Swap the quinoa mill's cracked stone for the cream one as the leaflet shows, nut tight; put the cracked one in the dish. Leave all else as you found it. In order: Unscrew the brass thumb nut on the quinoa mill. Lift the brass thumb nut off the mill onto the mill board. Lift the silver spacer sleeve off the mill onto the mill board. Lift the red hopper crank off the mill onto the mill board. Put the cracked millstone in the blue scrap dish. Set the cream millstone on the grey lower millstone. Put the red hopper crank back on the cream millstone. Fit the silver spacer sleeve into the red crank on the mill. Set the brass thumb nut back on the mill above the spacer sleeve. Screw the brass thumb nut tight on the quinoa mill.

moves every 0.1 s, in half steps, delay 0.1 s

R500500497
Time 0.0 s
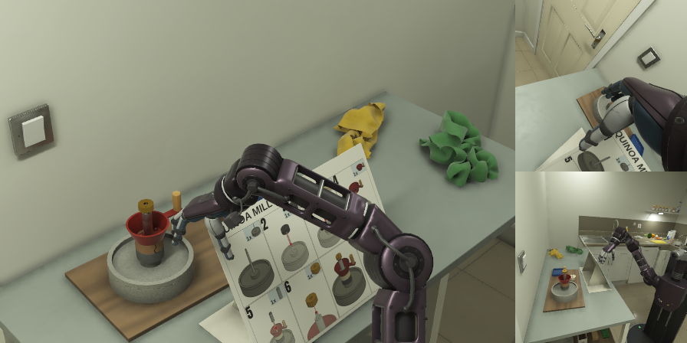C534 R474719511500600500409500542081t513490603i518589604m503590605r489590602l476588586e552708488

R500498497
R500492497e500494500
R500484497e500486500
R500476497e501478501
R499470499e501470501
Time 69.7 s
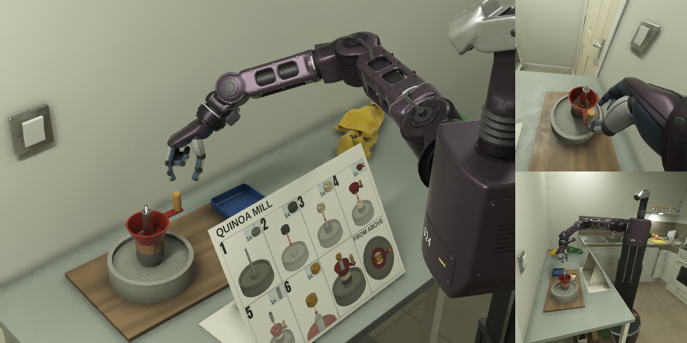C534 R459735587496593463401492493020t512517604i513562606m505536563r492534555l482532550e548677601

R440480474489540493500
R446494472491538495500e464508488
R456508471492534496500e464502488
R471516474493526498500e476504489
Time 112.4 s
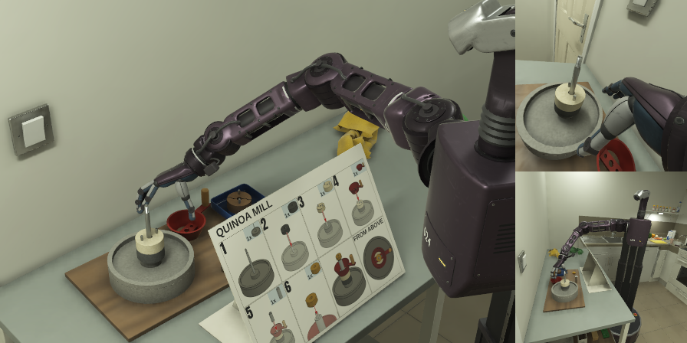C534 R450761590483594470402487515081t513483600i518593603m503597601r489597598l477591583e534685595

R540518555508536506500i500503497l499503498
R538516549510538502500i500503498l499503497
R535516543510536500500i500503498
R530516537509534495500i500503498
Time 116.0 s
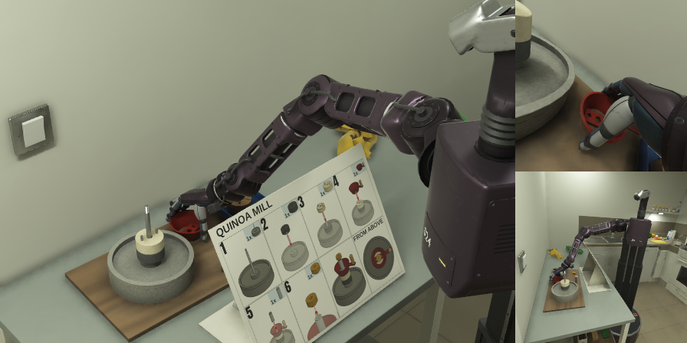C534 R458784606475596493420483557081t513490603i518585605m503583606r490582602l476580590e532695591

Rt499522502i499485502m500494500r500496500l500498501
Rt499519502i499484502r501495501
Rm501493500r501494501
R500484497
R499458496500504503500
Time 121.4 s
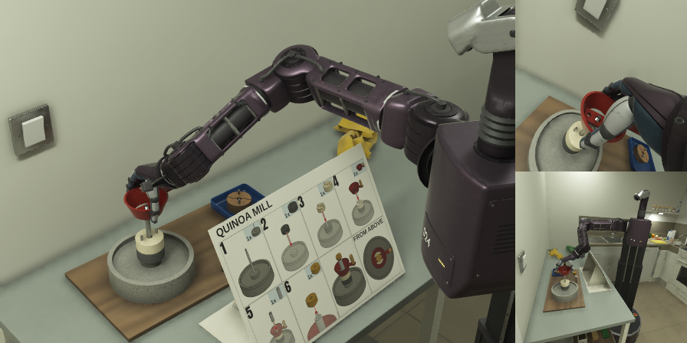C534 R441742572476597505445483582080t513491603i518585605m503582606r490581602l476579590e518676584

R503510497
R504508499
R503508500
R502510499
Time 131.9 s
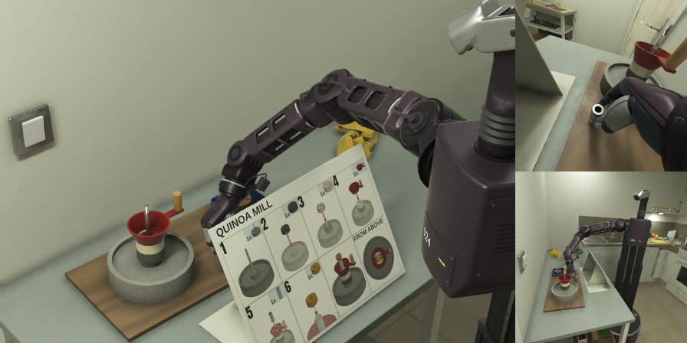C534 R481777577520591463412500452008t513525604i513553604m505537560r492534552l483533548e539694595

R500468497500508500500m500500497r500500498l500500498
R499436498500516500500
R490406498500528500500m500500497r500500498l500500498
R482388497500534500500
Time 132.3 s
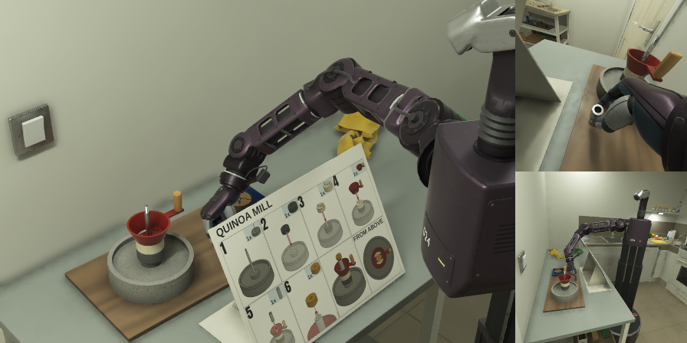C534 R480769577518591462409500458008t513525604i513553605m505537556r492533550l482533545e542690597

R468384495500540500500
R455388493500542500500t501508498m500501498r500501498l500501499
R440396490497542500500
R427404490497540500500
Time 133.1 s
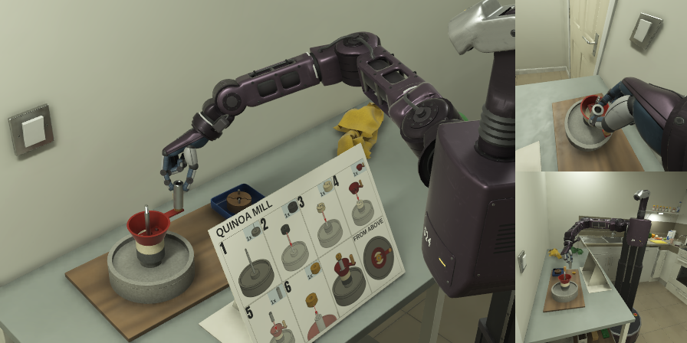C534 R456732575496590458401501511008t513525604i513553605m505538553r492534548l482534544e547677601

R430480490500528500500
R451498491501520502500
R475506495501512502500
hold
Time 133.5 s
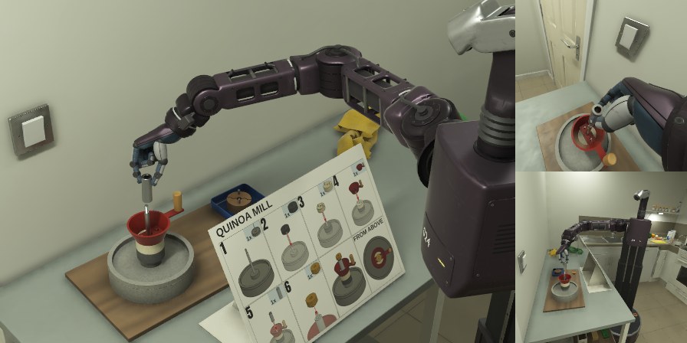C534 R443728573488590459404500528008t513525604i513553605m505538553r491535547l482535543e538682597

hold
hold
hold
hold
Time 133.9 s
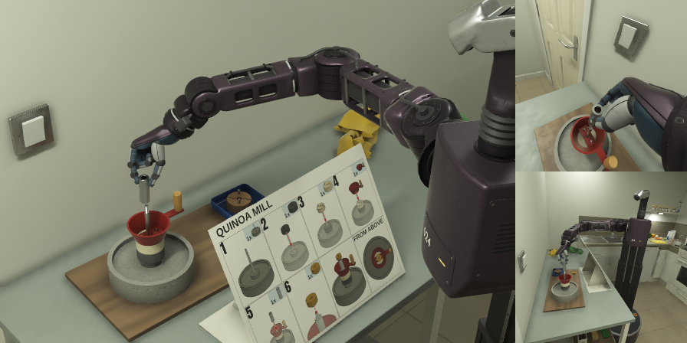C534 R442729574487590459404500529008t513525604i513553605m505538553r491535547l482535543e537682596

hold
R503502497499500498500
R502506499
R502508499497500497500
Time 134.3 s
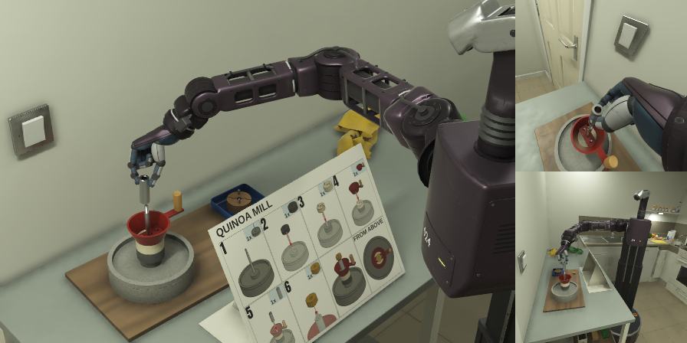C534 R443729574488590459404501529008t513525604i513553605m505538553r491535547l482535543e537682596

R502510499
R503510497
R503512497
R503510497
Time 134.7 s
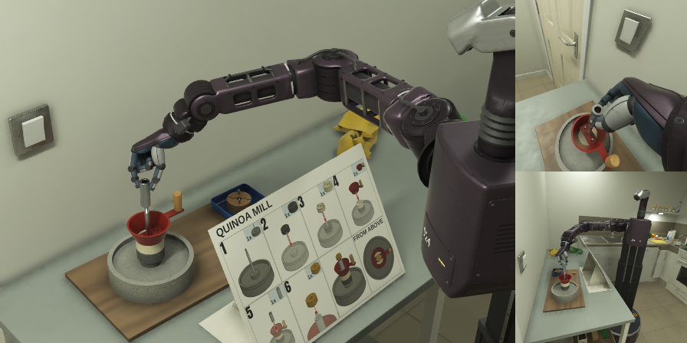C534 R443731574489590458404502529008t513525604i513553605m505538553r491535547l482535543e536683596

R502510499
R500510497
R500510497
R500510497
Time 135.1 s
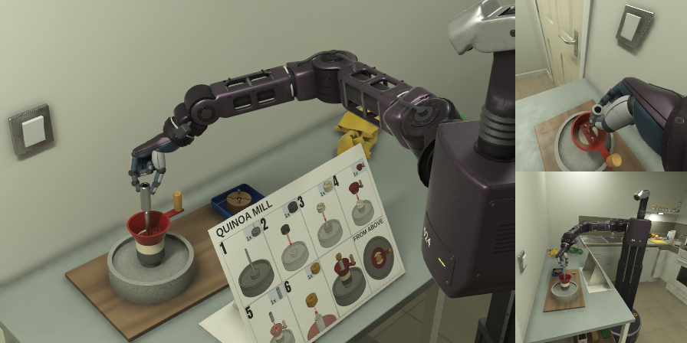C534 R443734574489590458404502529008t513525604i513553605m505538553r491535547l482535543e536684596

R503510497
R503510497
R503510497
R500510497
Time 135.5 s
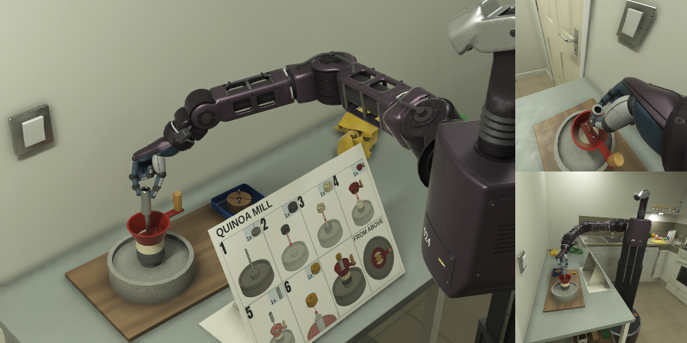C534 R443736574489590458404502529008t513525604i513553605m505538553r491535547l482535543e536685596

R500510497
R500510497
R503510497
R503510497
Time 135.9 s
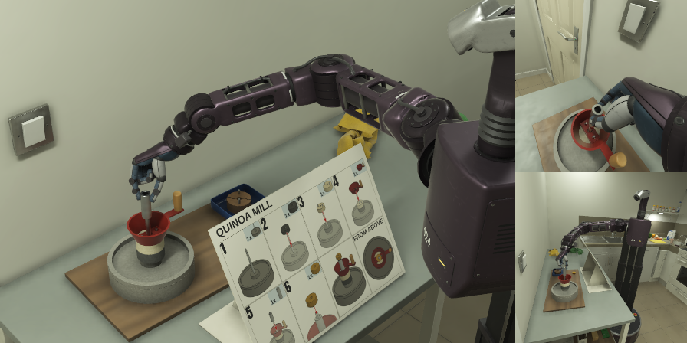C534 R442739574489590458404502529008t513525604i513553605m505538553r491535547l482535543e535685595

R503510497
R502510499
R502510499
R500510497
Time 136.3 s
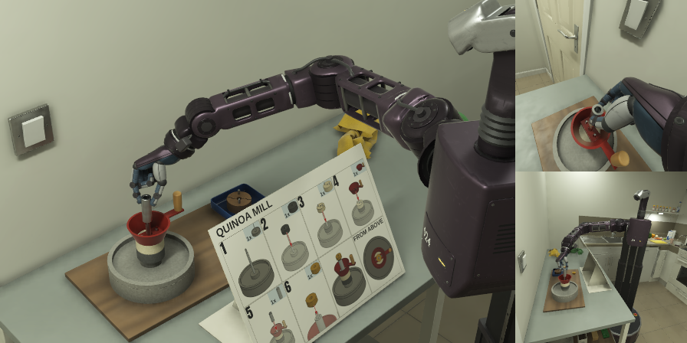C534 R443741574489590458404502529008t513525604i513553605m505538553r491535547l482535543e535686595

R502510496
R502510496t502508498i500493499r500501500
R503510497
R502510499
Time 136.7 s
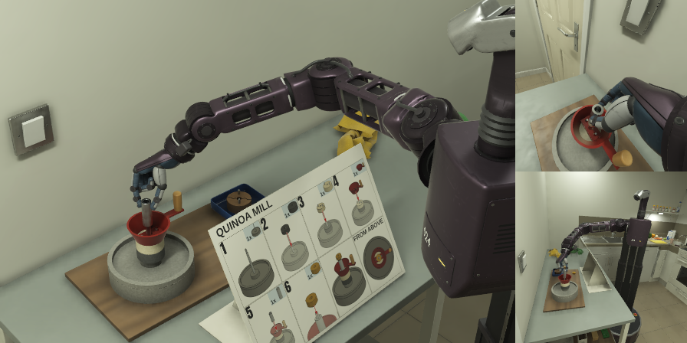C534 R443743574489590458404502529008t513525604i513553605m505538553r491535547l482535543e535687595

R502512499t501509498i502491498
R502512496
R502510496
R503508497
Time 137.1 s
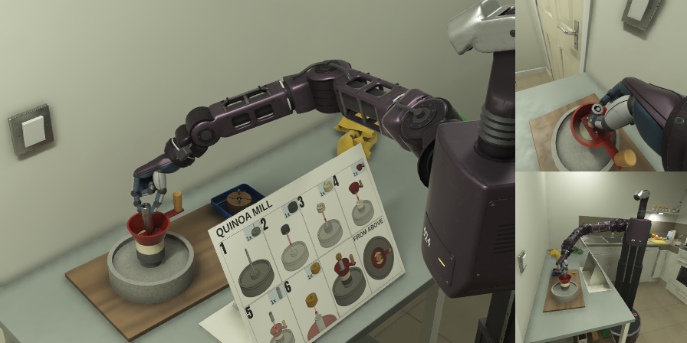C534 R443746574489590458404502529007t514526604i514553606m505538553r491536547l482535543e534688594

R502510499
R502510499
R502510496
R502508496
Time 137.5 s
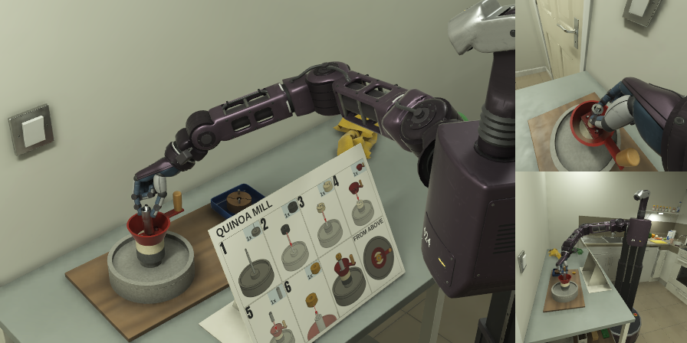C534 R442748574489590458404502529007t514526604i514553606m505538553r491536547l482535543e534689594

hold
hold
hold
Rt500509497i501490497
hold
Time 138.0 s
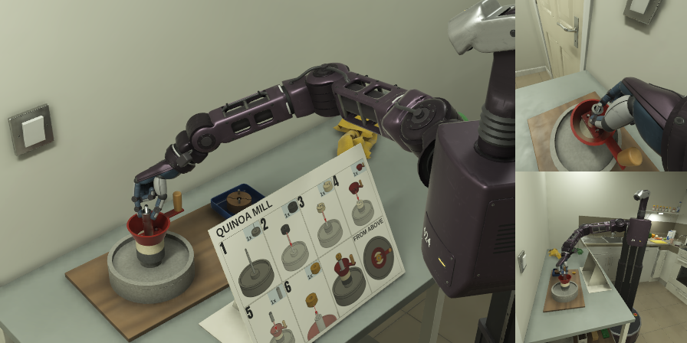C534 R443749574489590458404502529007t514526604i514553606m505538553r491536547l482535543e534690594

Rt500504499i500495499
Rt501500500i501500500
Rt500498500i500502500
Rt500496500i500504500
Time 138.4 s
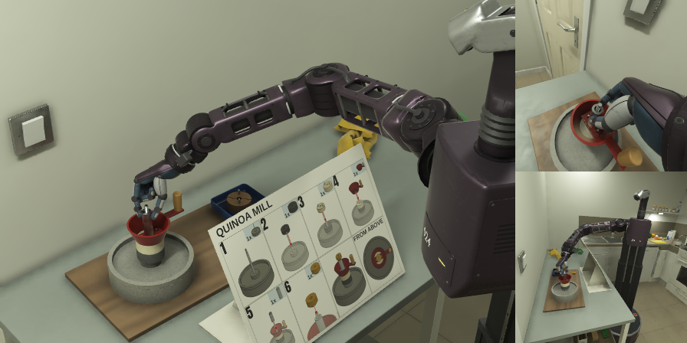C534 R442749574489590458404502529009t513525604i514554606m505538553r491536547l482535543e534690594

R503488503500498500500t500490500i500511500m500499502r500500501l500500501
R507468512501496502500t500491500i500509500m500499506r500497503l501498503
R513452523504488502500t500492500i500507499m500499506r500499505l500498504
R523446528507476505500i499503499m500500505r500499503l501498503
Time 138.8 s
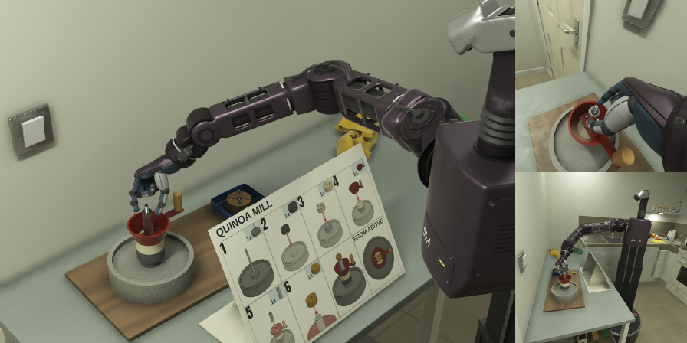C534 R443746575489590458404502528022t513516604i514564606m505536557r491534549l482534545e534689594

R534452529508466506500m500500504r500500502l500500504
R548464533509462505500t499500500r500500502
R558478533509460505500m500500502
R564490531511460507500r500500502
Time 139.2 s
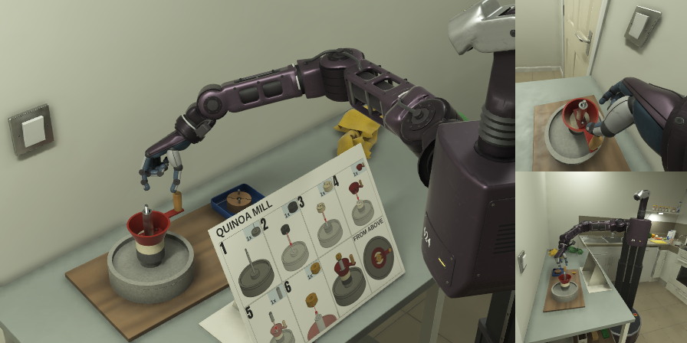C534 R450737582495592462400497506026t513513604i513566605m505536561r491534553l482533549e540684598

R566498527511460507500r500500502
R569506524511460507500l501500501
R567512523511458507500
R566518521511458507500r500500501
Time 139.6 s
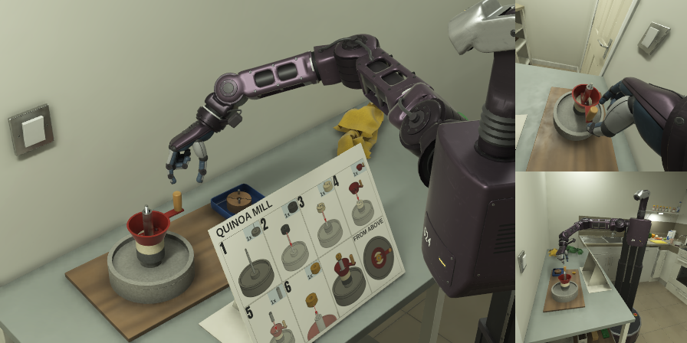C534 R464738588500595467403493478026t512513604i513566605m505536562r491534555l482533550e547678601

R565522519511458507500
R565528517509458505500
R565530517509460505500
R564534515511460507500
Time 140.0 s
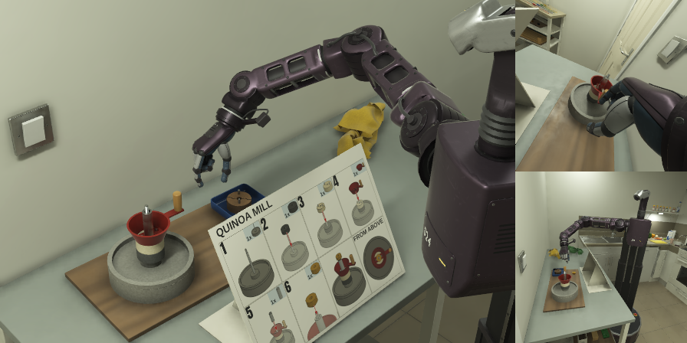C534 R476743592504597474413491452026t512513604i513566605m505536562r491534555l482533550e551674602

R562536516511460507500
R560538513511458507500
R559540512511458507500
R557544510512458506500
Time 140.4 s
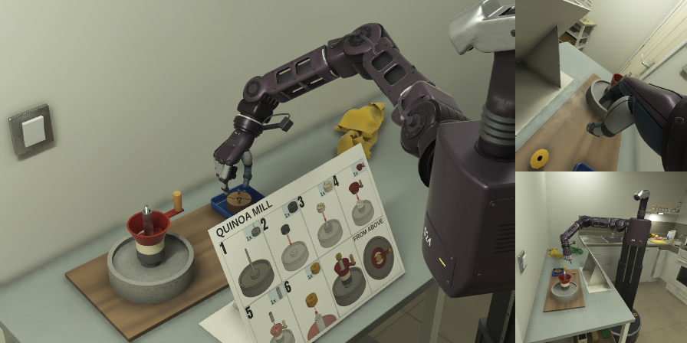C534 R488750596505598482430490429026t512513604i513566605m505536562r491534555l482533550e553674602

R556548511511460504500
R553550511509460505500
R548552508511460507500
R545558507511460507500
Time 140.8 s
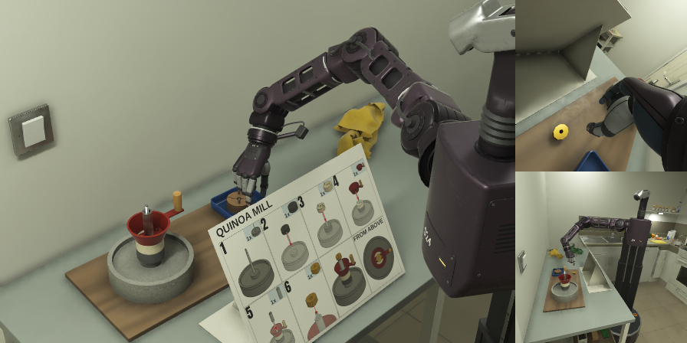C534 R499760599504599490452493412026t512513604i513566605m505536562r491534555l482533550e552676602

R537558504511462507500
R528558503509464505500
R517550502508470504500
R510540500507476502500
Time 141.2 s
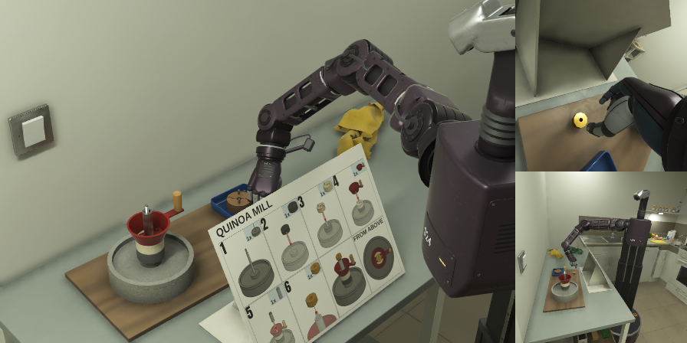C534 R506771601501600497476497403026t512513604i513566605m505536562r491534555l482533550e550682601

R504524499504486502500
R502510496503494500500
hold
R500498497
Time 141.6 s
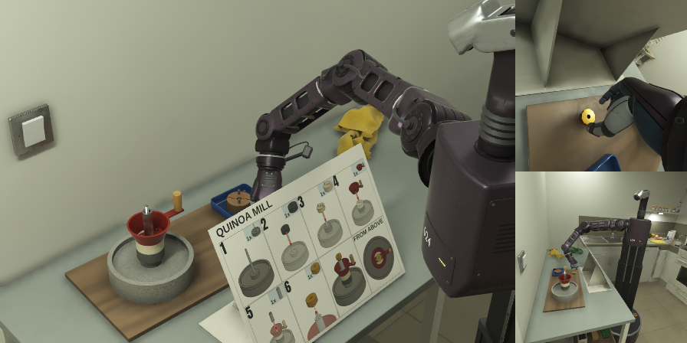C534 R506776601500600499485499401026t512513604i513566605m505536562r491534555l482533550e548686600

hold
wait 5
R499500498
hold
hold
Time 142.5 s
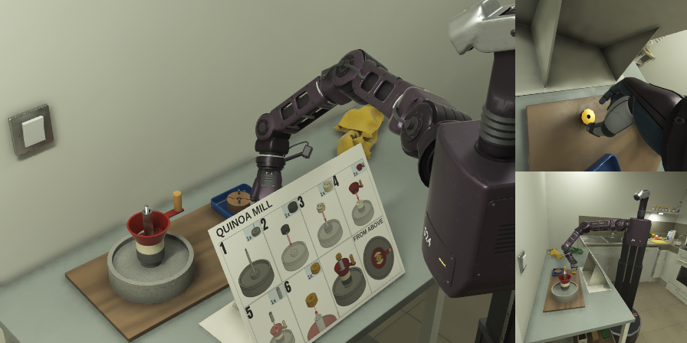C534 R506776601500600500485500401026t512513604i513566605m505536562r491534555l482533550e548686600

R500498497
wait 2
R499524496501500502500
R498546494
R498554494
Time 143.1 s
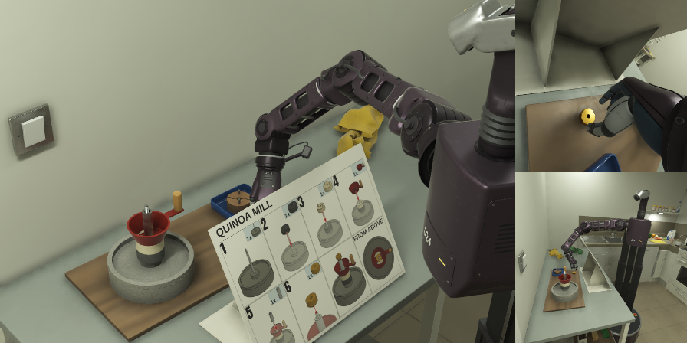C534 R506777601500600500485500401026t512513604i513566605m505536562r491534555l482533550e548688600

R497542497t500505500i500494500
R500526497i500490500
Rt500505500i500493500
Rt500504500i500496500
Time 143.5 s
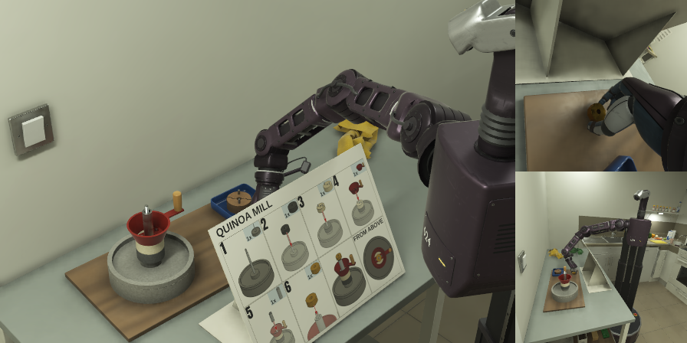C534 R506786600500600500485500401020t512517605i513561605m505536562r491534555l482533550e545696597

Rt501500500i500499500
Rt501507498i501491498m500500499r500500499l500500499
Rt501515496i502484495m500500497r500500497l500500498
Rt501521494i503479493
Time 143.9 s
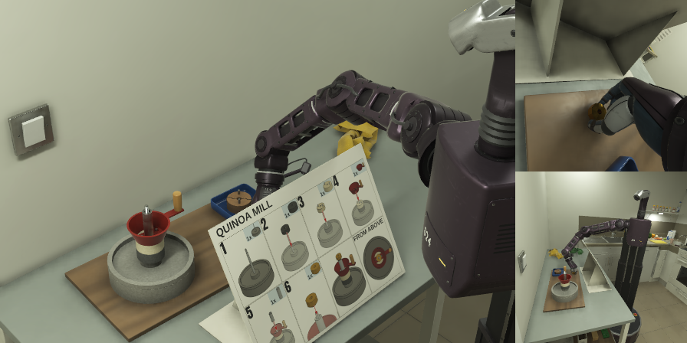C534 R506786601500600500485500401016t513518604i513558605m505536561r492534555l482533550e545696597

Ri503481494m500500497r500500498l501500498
R499480496502502499500i503481494m500500497r500500498l501500498
R497450497502506499500r500500498
R489418493500510500500t503520494m500500497r500500498l500500498
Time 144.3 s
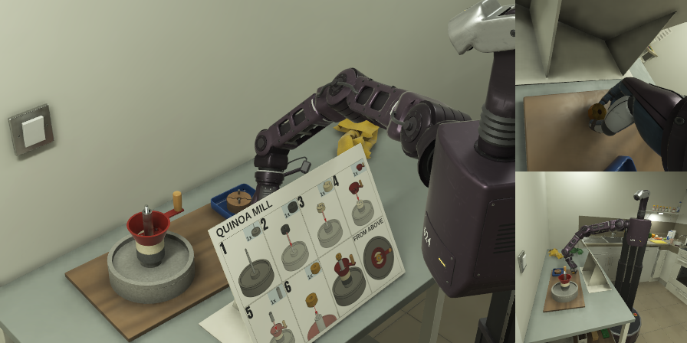C534 R506784600500600501484501401015t512519604i513557605m505536557r492534552l483533547e545695597

R476396486498516501500
R458390477498520501500m500500498r500500498l500500498
R443392471500520500500
R429404467500520500500m500501498r500501498l500500498
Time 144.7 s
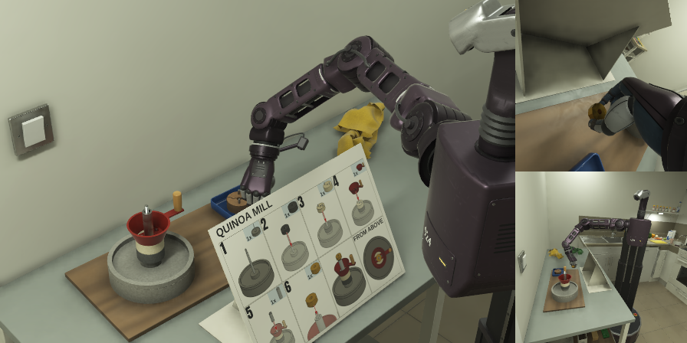C534 R500765598500600501473501404015t513520604i512557605m506537555r492534550l482533545e550680602

R418412463500520500500
R410422460497520500500
R405430456497520500500
R401440454498522501500t501520495r500501499l500501499
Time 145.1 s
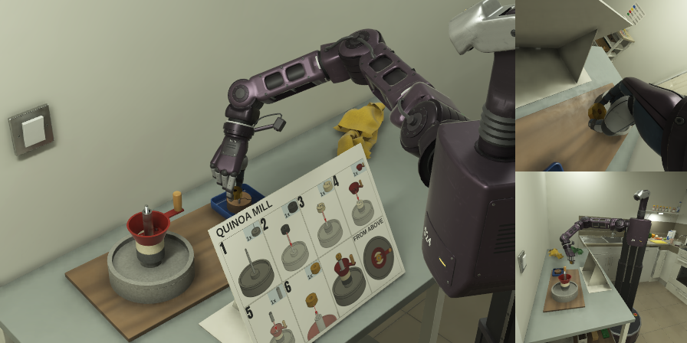C534 R484748591500600501461501408015t513520604i512557605m506537553r492534548l482533544e550676602

R397448452500522500500
R396454451500522500500
R391460449500520500500
R393472451501520502500
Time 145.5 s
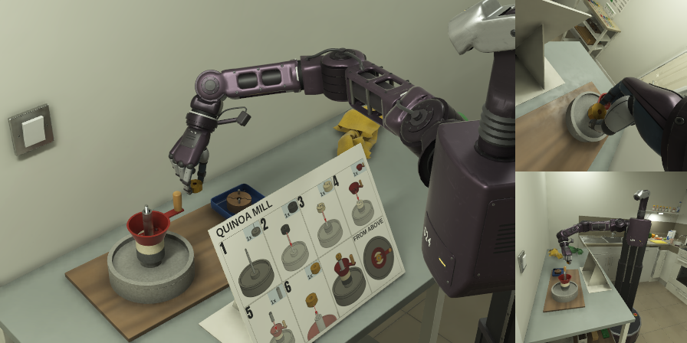C534 R463738582501600500448501415015t512520604i512557605m506537553r492535547l482534543e540684598

R400484453501518502500
R419498460501516502500
R443512471501512502500
R469518484501508502500
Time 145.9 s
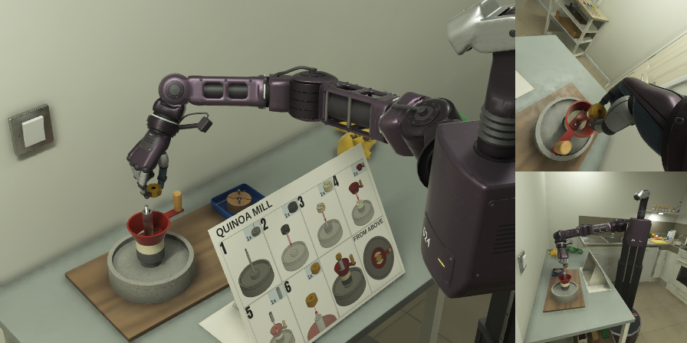C534 R445735574501600500438501421015t512520604i512557605m506537553r492535547l482534543e524690587

hold
hold
hold
hold
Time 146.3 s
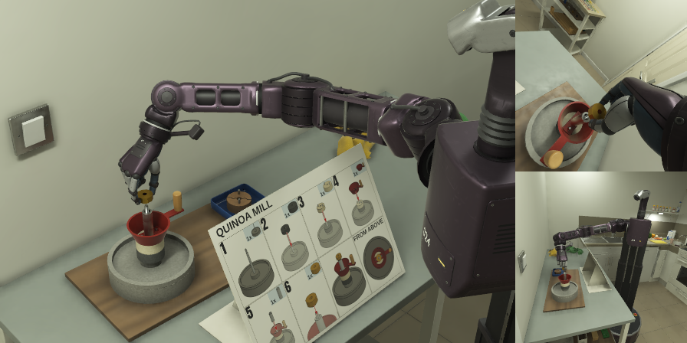C534 R442738573500600501436501423015t512520604i512557605m506537553r492535547l482534543e520691584

hold
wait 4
R506498498
hold
hold
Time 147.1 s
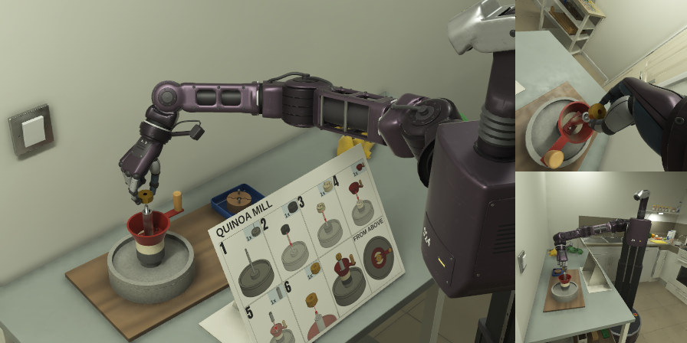C534 R442738573500600501436501423015t512520604i512557605m506537553r492535547l482534543e521691584

hold
hold
R500502497
R500506497
R502510496
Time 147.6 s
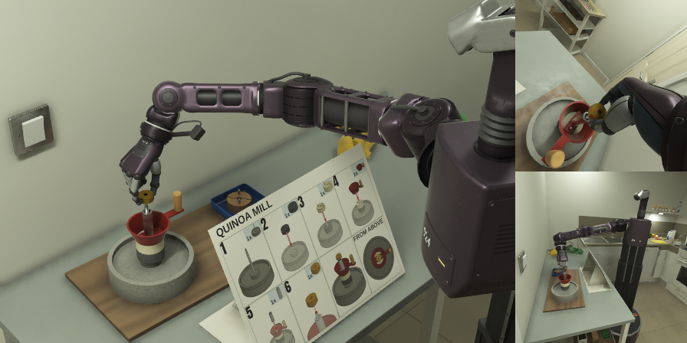C534 R442738573500600501436501423015t512520605i512557605m506537553r492535547l482534543e521691584

R503510497
R503510497
R503510497
R503512497
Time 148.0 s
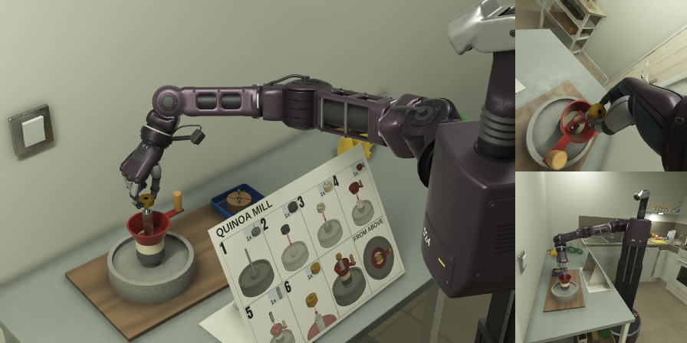C534 R442740573500600501436501423015t512520604i512557605m506537553r492535547l482534543e521692584

R502510499
R502506499
hold
hold
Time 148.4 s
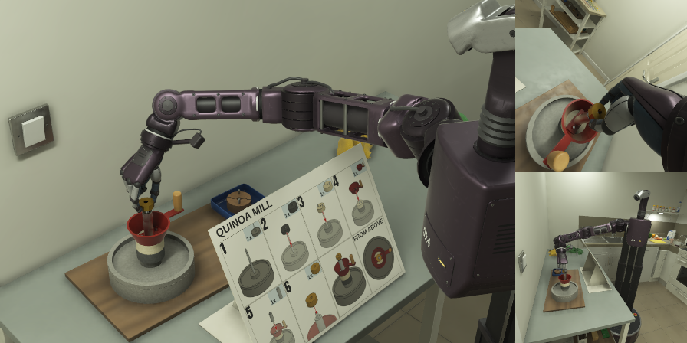C534 R442742573500600501436501423015t512520604i512557605m506537553r492535547l482534543e521693583

R502500499500540500500t503517495i503483495r499501499l500501500e527488527
R502500499502580499500t502515496i502485496
R506500498500602500500t502515496i502487496
R506500498498600501500t502517495i502483495
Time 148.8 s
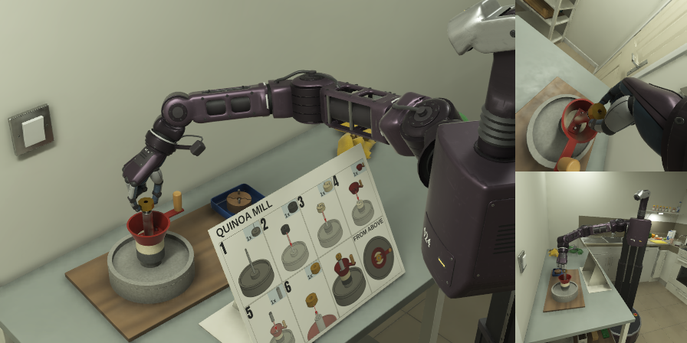C534 R442742573501600502415502448015t512520604i512558605m506537553r491536547l481535543e525691588

R505500496498600501500t503518495i503481494
R502500496500604500500t503518495i503479494
R502500496501612502500t504518495
R503500497501616502500i504479493
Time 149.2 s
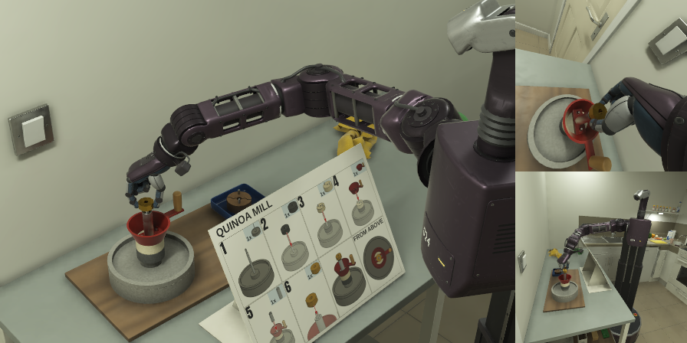C534 R442742573501600500401501515015t511521604i512558605m506537553r491536547l481535543e529689591

R503500497501616502500i504480494
R503500495500596500500t503516495i503481494e449504459
R502500493502570499500t504517495i502480493e448460468
R502500493500554497500e448432470
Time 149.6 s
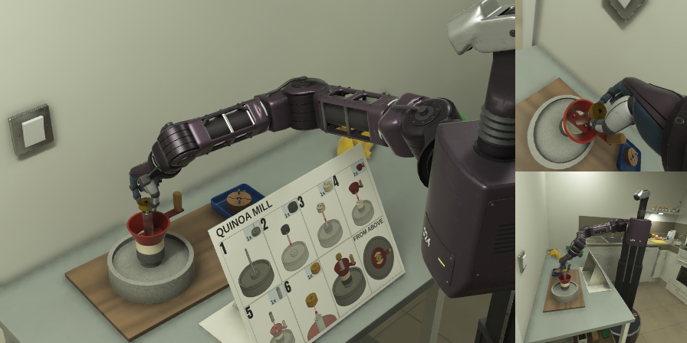C534 R442742573500600499434501575014t511521604i514558605m506537553r491536547l481535543e522692585

R503500495500550497500e449428466
R503500495500552497500e450432458
R503502495500568497500e441430437
R502502496500586497500
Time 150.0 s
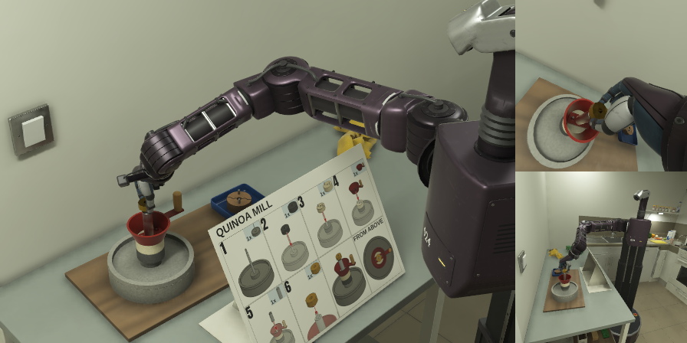C534 R443743573500600499464501593014t512521604i514559605m506537553r491536547l481535543e512679579

R500498497502576499500t502509498i501489497
R499498496503544500500t499500500i500500501e469478446
R500498497500490500500t499498500i500502500
R502498499500434500500t500496500i500503500
